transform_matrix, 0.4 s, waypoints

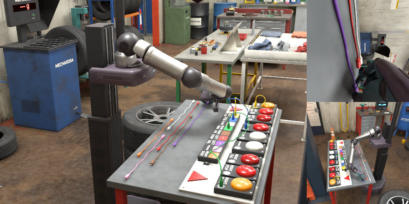R 348 464 10, -10 77 -63, -99 -1 14, 5, tips 9 33 124, 15 61 126, 7 43 75, -10 40 66, -21 39 59. Base. Camera 877 -1640 764, -37 87 -33, 92 38 -2
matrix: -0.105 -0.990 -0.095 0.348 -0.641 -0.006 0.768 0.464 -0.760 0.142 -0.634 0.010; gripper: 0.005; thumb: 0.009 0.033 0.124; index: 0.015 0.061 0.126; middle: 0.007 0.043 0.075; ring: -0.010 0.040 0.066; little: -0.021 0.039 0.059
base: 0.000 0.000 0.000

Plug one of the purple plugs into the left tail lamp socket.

matrix: -0.104 -0.990 -0.097 0.348 -0.647 -0.006 0.762 0.464 -0.755 0.142 -0.640 0.009; gripper: 0.000; thumb: 0.015 0.040 0.123; index: 0.016 0.052 0.124
